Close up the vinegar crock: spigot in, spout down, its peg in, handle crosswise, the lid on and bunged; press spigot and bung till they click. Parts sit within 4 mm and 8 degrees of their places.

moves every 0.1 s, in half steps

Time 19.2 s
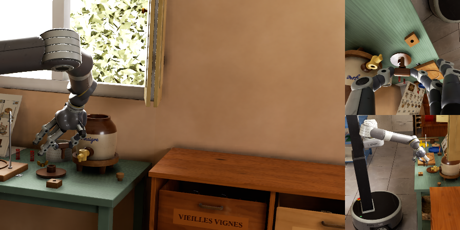C509 R403606696471586541417498445036t500468675i530595676m500528678r470595676e426511575

R519462526500536500500e485438515
R520466528501536497500e482432521
R521470530501536497500
R520474532502536499500
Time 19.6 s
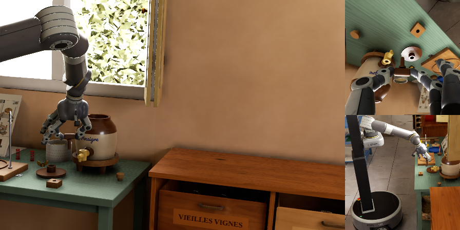C509 R408598703484587547404499470036t500468675i530595676m500528678r470595676e422497580

R523480533500538500500
R523488538499538498500
R523496538499536498500
R522506536501536497500e459446572
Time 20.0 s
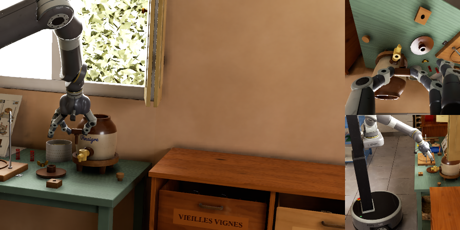C509 R413596711498587550400498498036t500468675i530595676m500528678r470595676e415483593

R519512531501532497500
R513516525499526498500
R509516516499520498500
R504516507501514497500
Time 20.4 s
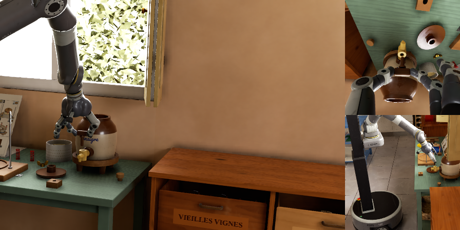C509 R417599716509587549402499519036t500468675i530595676m500528678r470595676e408476606

R501510502501508497500
R500504500
hold
hold
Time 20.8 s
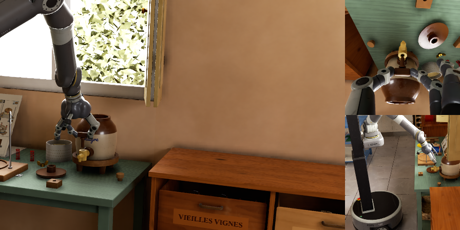C509 R417601717511587549403500523036t500468675i530595676m500528678r470595676e405474610

hold
hold
R500502500
R500504500
R501506502501500502500
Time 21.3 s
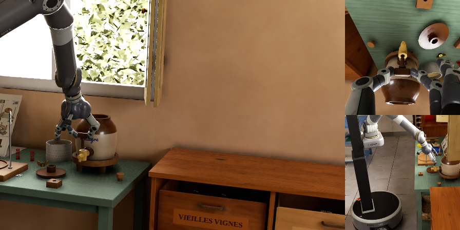C509 R417601717511587549403500522036t500468675i530595676m500528678r470595676e405474610

R501506502
R502508499
R500510500
R498510501
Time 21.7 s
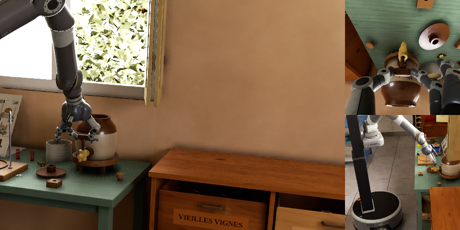C509 R417603717511586549403499523036t500468675i530595676m500528678r470595676e406476611

R498510501
R500510500
R502510499
R502510499
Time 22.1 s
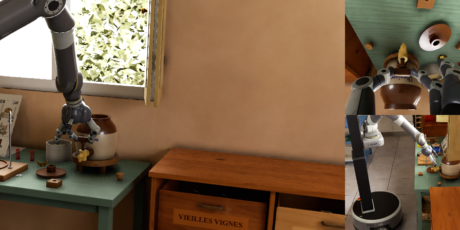C509 R417605717511586549403499523036t500468675i530595676m500528678r470595676e406476612

R499510498
R499510498
R500510500
R500512500
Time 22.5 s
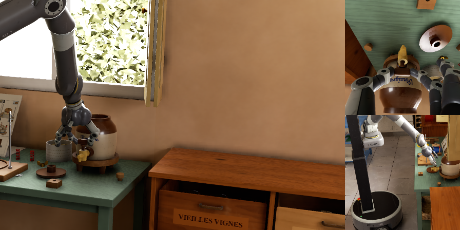C509 R417608717511586549403499522036t500468675i530595676m500528678r470595676e406477614

R500510500
R500510500e507508501
R500510500e509510500
R502510499e504508503
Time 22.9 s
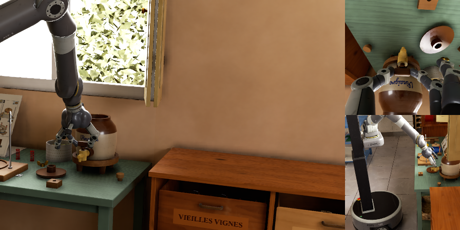C509 R417610717511586549403499522036t500468675i530595676m500528678r470595676e407479614

R500510500
R499510498
R501510497
R501510497
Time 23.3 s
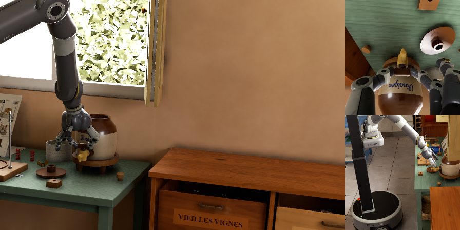C509 R417612717511586549403499522036t500468675i530595676m500528678r470595676e407480615

R499506498500500500500
hold
hold
Rt500510498m500485496
R501504497t500503499m500495499
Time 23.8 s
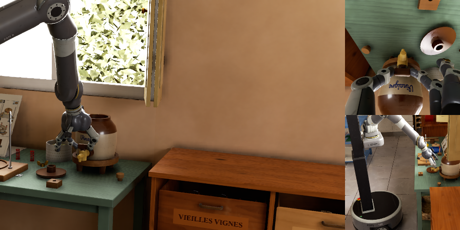C509 R417612717511586550403499522036t500468675i530595676m500528678r470595676e407481615

Rt500499500m500501500
Rt500498500m500502500
Rt500497500m500503500
Rt500496500m500503500
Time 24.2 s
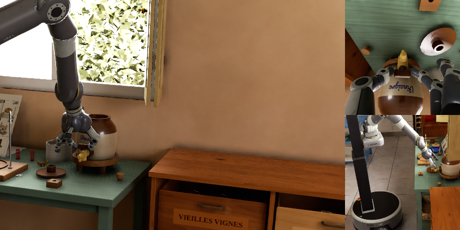C509 R417613717511586549403499522042t500466675i530595676m500531678r470595676e408481615

Rt500493500i500514493m500508500r500514493
Ri500520489r500520489
Ri500522486r500519488
R500498500i500515489r500515489
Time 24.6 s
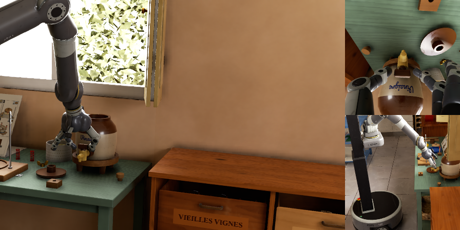C509 R417613717511586549403499522055t500460675i530613666m500538678r470613666e408481615

R499486494i500511492r500511491
R495474487500496500500
R488464486498490501500i500504497r500504497e503486467
R481462490494484501500e520502453
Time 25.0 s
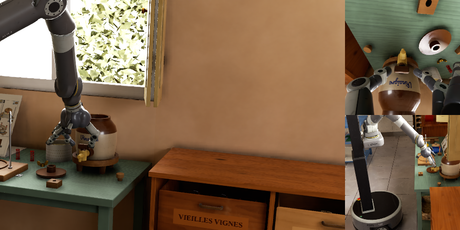C509 R416608715509587549402499519056t500460675i530624658m500539678r470624658e407478612

R473462496492478502500r500501499e528516451
R457466505490472503500
R444474510490466503500t500501500m500498499
R438488515489464501500t500504500i500499501m500493499r500501499
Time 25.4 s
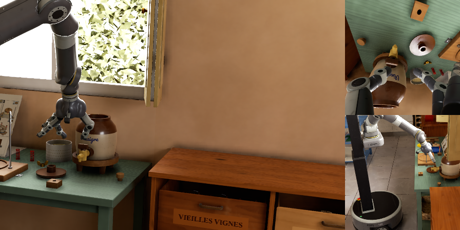C509 R407601715499590544400499499056t500460675i530625657m500538678r470621660e412482604

R438504515489466501500t500501500i500500499m500499500r500503497
R438518515489466501500t500504500i500499501m500494500r500502498
R444528514488466499500t500500501i500502498m500502501r500505496
R451540510489466497500e512550539
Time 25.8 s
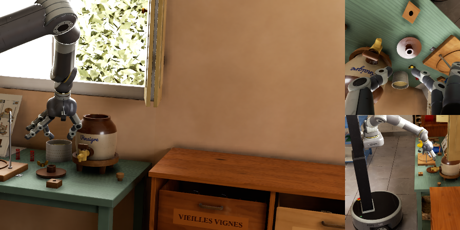C509 R394604718488593534404498473048t500463676i530622659m500534678r470621660e415490610

R460550510489468497500t500499500i500503497r500504496
R473558505490468499500m500501500r500501499
R485560501492470498500
R496552497494478497500i500503497
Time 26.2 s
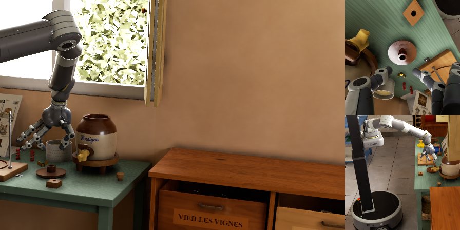C509 R387616719483596524413497450052t500462676i530622659m500536678r470625657e417502618

R504542498495484496500
R504532498496490497500
R504522498499496498500e505524504
R500510500500498500500e504512498
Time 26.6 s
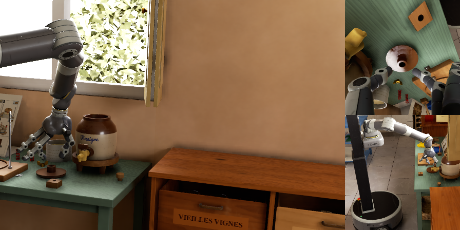C509 R388624718483597520418497443052t500462676i530622659m500536678r470625657e418508620

R500502500e502506499
hold
hold
R497516504t500502500i500503497m500498500
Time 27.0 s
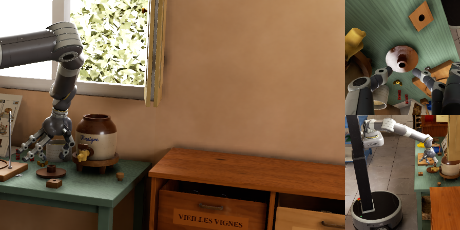C509 R388624718483597520418497442052t500462676i530622659m500536678r470625657e418509620

R494534510i500502498m500495499r500499501
R492542511i500503497m500498500r500500499
R493542508i500504496r500500499
R495534507502502499500r500501499
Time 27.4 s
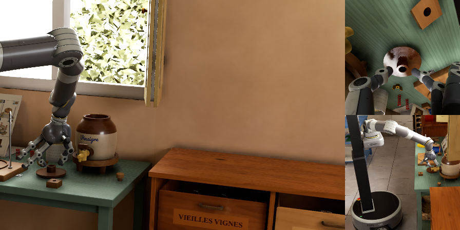C509 R387632720483597519418497443047t500463676i530621660m500534678r470624657e417514624

R494526506m500501500
R497514504i500503497
hold
R500500500
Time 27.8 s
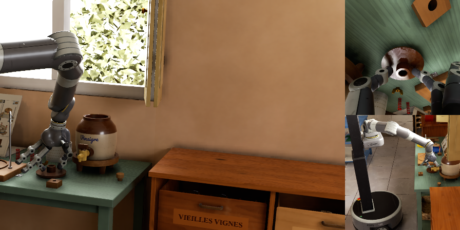C509 R386636721483596520418497443048t500463676i530621661m500535678r470625656e417516626

Rt500504500m500496500
Rt500505500m500495500
Rm500495500
Rt500505500m500495500
Rt500504500m500495500
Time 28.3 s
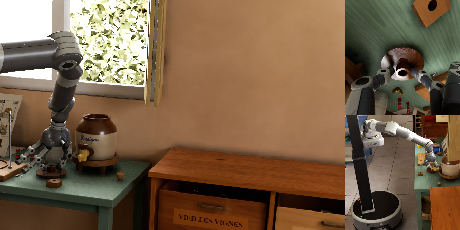C509 R386636721483596520418498443038t500468676i530620661m500529678r470625656e417516626

Rt500504500m500495500
Rt500504500m500500499
Rt500504500
Rt500506498i500503497m500488496r500497503
Rt500513496i500499501m500475492r500493506
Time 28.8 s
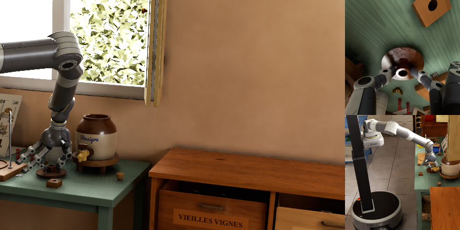C509 R386636721483596520418498443031t500473676i530620661m500527677r470624658e417516626

Rt500519493i500496504m500466487r500493506
Rt500519493i500493505r500492506
Rt500520492i500493506r500492506
Ri500492505r500492506
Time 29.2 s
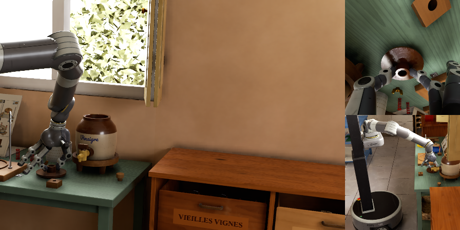C509 R386636721483596520418498443029t500473675i530613667m500525677r470614666e417516626

Ri500492505r500492505
Ri500497502r500492505
Ri500503498r500492505
Rr500492505
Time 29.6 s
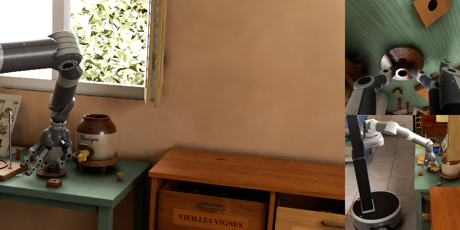C509 R386636721483596520418497443029t500473675i530604673m500525677r470604672e417516626

R502498499r500493504
hold
R500498500
hold
Ri500503498r500498501
R500488500
